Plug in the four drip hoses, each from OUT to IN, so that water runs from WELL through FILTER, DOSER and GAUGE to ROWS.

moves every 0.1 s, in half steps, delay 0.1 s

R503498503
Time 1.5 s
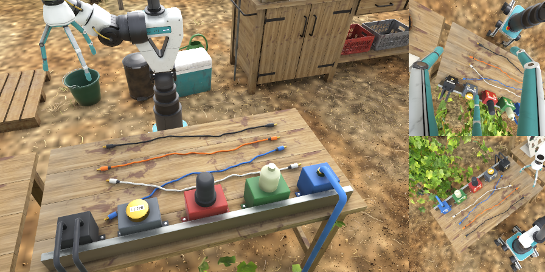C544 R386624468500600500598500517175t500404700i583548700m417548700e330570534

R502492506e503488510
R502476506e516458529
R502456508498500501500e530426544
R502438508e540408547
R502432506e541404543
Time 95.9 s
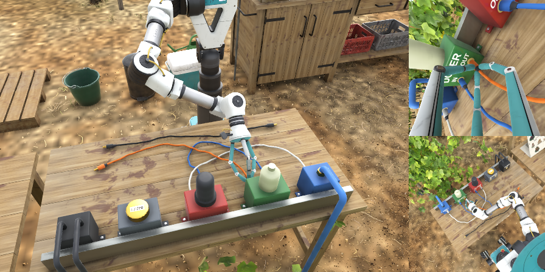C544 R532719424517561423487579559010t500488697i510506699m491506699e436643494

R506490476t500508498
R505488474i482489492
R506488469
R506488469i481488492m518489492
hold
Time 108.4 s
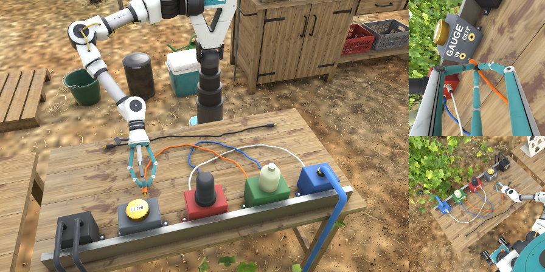C544 R438718414518560422487580559010t500486698i510504699m491504699e373628531

R522508459
R512502476
hold
R503496497499500498500
hold
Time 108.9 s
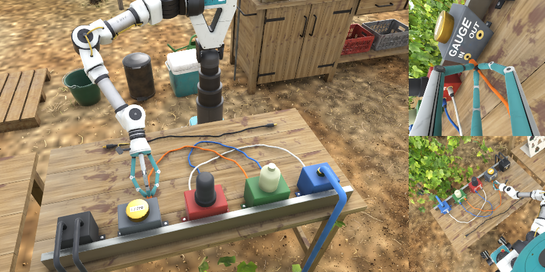C544 R441720407522560423483580558010t500486698i510504699m491504699e378630525

hold
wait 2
R503494497
R504494491
R505494488
R504496491
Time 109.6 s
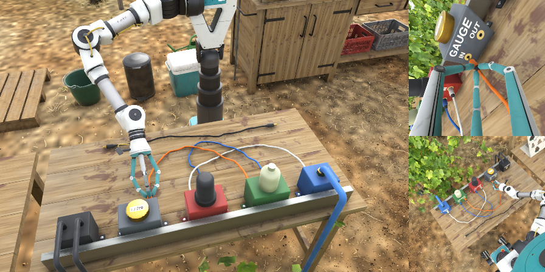C544 R442719406522560423484580558010t500486698i510504699m491504699e378630525

R503496495
R503496495
R504494493
R506494490
R505494488
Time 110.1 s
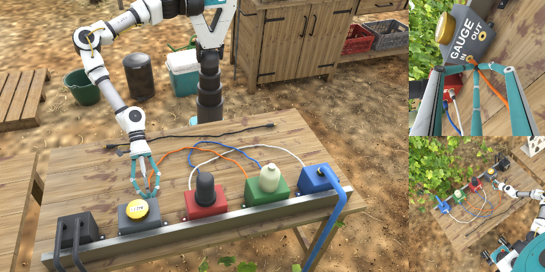C544 R442719404522560423484580558010t500486698i510504699m491504699e379631524

R505494488
R507494486t500505498i489494496m511495496
R506494484
Rt500504499
R504494491
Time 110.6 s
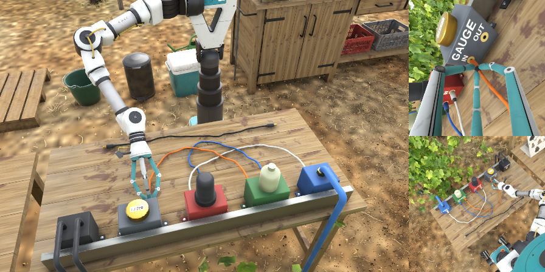C544 R443719402522560423484580558010t500488698i509506699m490505699e381630522

hold
hold
hold
R503492489t500507498i485489493m516490493
R506490484t500508497i483488492m518489492
R506488478i482488492m519489492
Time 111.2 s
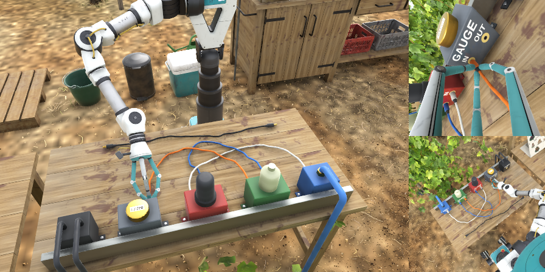C544 R443719402522560423484580558010t500489697i509507699m491505699e381630522

R508486475t500507498i483488493m518489493
R509484471498500501500
R511484470
R509486473
hold
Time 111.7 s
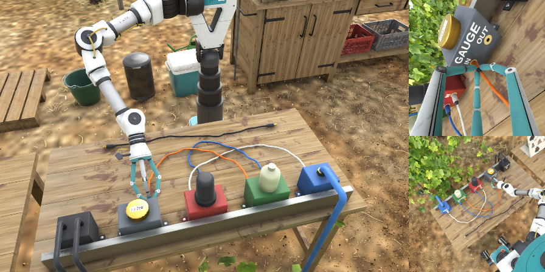C544 R443718399522561424483579558009t500493696i510510699m490507699e383630520

Ri482485492
hold
Rt500503499
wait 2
R507490488i483485493m518487493
R506492492t500502500i484485493m517488493
R503494497i484486493m516488493
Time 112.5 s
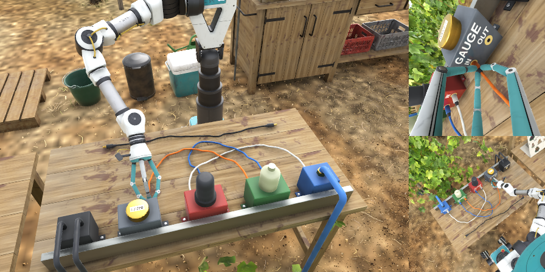C544 R443718399522561424483579559009t500494696i510511700m491508699e383629519

R503496503t500501500
R502496508t500502499i485487494m516490494
R501498510i485488494m515491494
Rt500504498i485490494m515493495
R502496508i485492494m514494495
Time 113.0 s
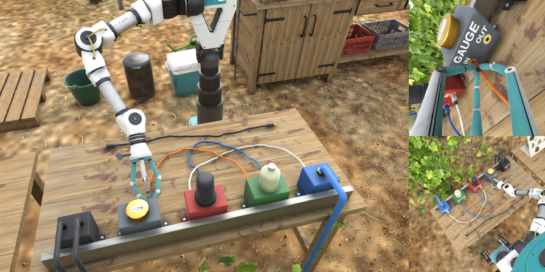C544 R443719400522560423483580558009t500491697i510507700m491504699e382630521

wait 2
Rt500504499i489495496m510496496
Rt500501500i496498499m504499499
Rt500499500i501500500m499500500
Rt500499500i501501500m499501500
Rt500498500i501501500m498501500
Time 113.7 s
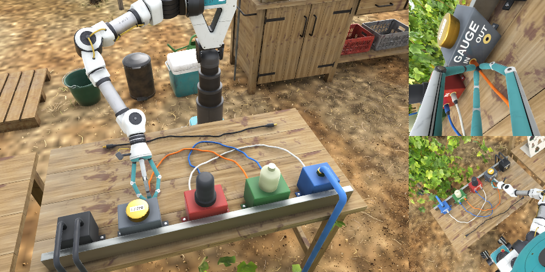C544 R443719400522560423484580558010t500490697i512507700m490504700e381630521

R501496502i500501499
Rm499501500
Rt500501500
Rt500500501i502501500m497502500
Rt500498501i502500500m497503500
Rt500496502
hold
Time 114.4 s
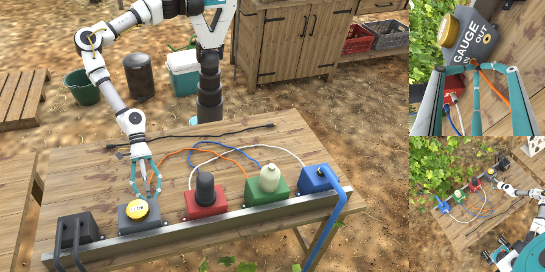C544 R443719401522560423484580558017t500488698i514509699m486507700e381630521

Rt500498501
Rt500499500
Rt500499500
R501488510500502500500
R496474524502508501500e491474505
R489460542505518503500t500499500i501500500e483466513
R483454559511530501500e477464521
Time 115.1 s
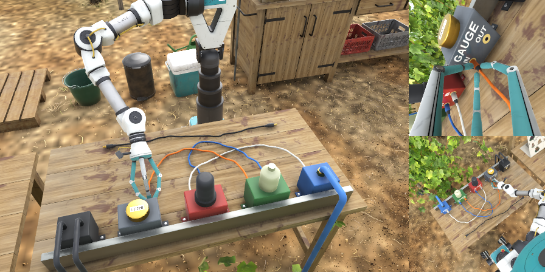C544 R443718402521560423484580558020t500484699i514508699m485508700e381629522

R478458572515540502500t500499500
R474464580517546502500
R472472582519548503500t500498500i501501500m498501500
R468476581519548501500
R466480582518548499500i501501500m498501500
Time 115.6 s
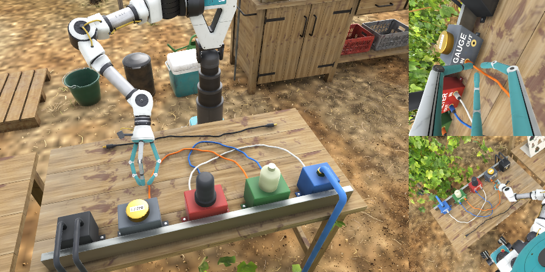C544 R437710415501567426500574567023t500482699i515509699m485509700e376623526

R465484580518548497500
R464488580516548498500
R462490581514550498500
R460494583512550497500t500499500i501501500m499501500
R460496581508552498500
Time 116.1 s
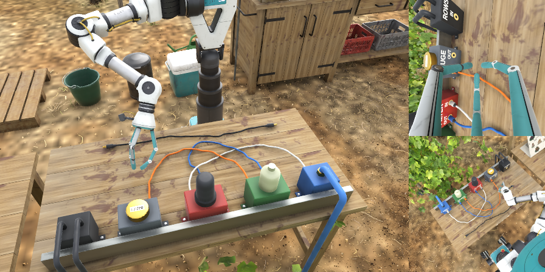C544 R427708432479576438526565571026t500481699i516510699m483510700e375621528

R458500582506552498500t500498500i502501500m499501500e494496508
R458502582502552499500
R457504580501550502500
R457508580499550502500
R458512575497550505500
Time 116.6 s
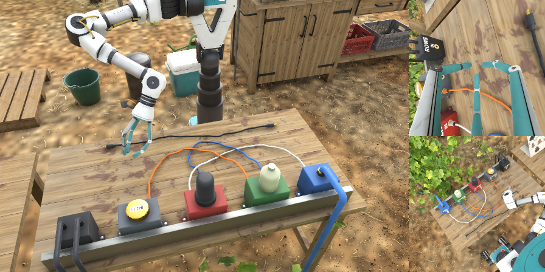C544 R417709450460578452551562559030t500479699i518511700m482511700e373621530

R458516575496550507500
R460518573494550510500
R459520569495550512500
R459524565493550514500e515510479
R458530561495550514500
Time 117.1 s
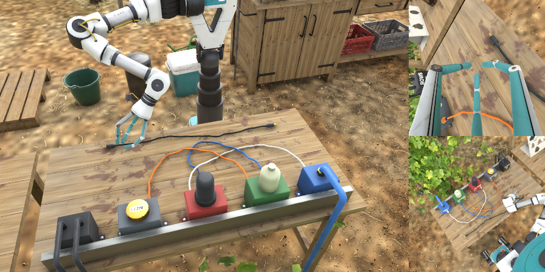C544 R407712466442575467565567536030t500479699i518511700m482511700e374623529

R460532552495546514500
R465532540497540511500
R471532531498528509500
R479530520500516506500
R485524512
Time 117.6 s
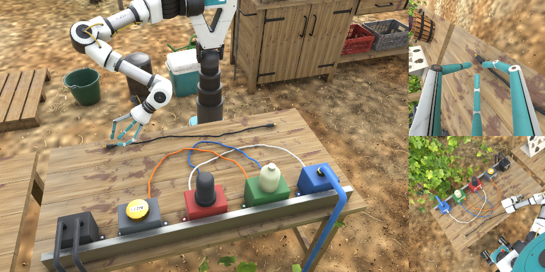C544 R398719477428568485567573514030t500479699i518511700m482511700e378626525

hold
hold
hold
hold
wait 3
R494514502i499499500m502499500
